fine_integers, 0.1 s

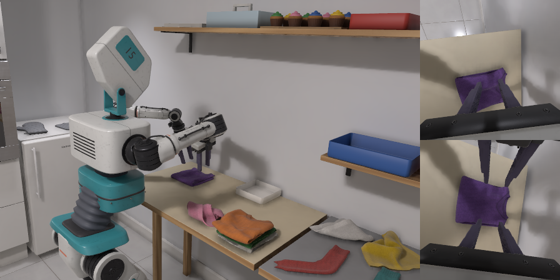R 587 10 870, 22 19 -96, 97 0 23, 48. L 589 140 871, 22 -14 -97, 97 -1 22, 48. Base. Camera -647 -1195 1514, 70 66 -28, 69 -72 4
58702,958,87028,21592,22008,4597,4812,58877,13986,87099,20608,20144,833,4783,0,0,0

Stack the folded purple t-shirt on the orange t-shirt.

56399,1015,86834,21737,22029,4142,4812,56501,14053,86838,20697,20274,630,4783,3,6,0
